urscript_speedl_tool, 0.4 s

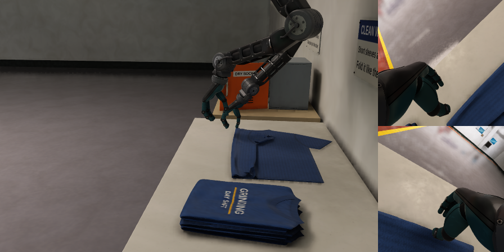R 219 547 1918, 9 100 -3, -94 10 33, 37, tips 15 21 124, 21 73 125, 4 73 125, -12 74 122. L 124 395 1550, 36 92 -13, 87 -39 -31, 47, tips 14 -16 124, 21 -78 125, 4 -78 125, -12 -78 122. Base. Camera 1419, 0 27 96, 100 0 0

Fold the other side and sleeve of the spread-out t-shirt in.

speedl(in_tool([0.000, 0.000, 0.000, 0.00, 0.00, 0.00]), a=5) # right
rq_move(157) # right
set_thumb([0.000, 0.000, 0.000]) # right
set_index([0.000, 0.000, 0.000]) # right
set_middle([0.000, 0.000, 0.000]) # right
set_ring([0.000, 0.000, 0.000]) # right
speedl(in_tool([0.000, 0.000, 0.000, 0.00, 0.00, 0.00]), a=5) # left
rq_move(131) # left
set_thumb([0.000, 0.000, 0.000]) # left
set_index([0.000, 0.000, 0.000]) # left
set_middle([0.000, 0.000, 0.000]) # left
set_ring([0.000, 0.000, 0.000]) # left
set_base([0.000, 0.000, -0.368])
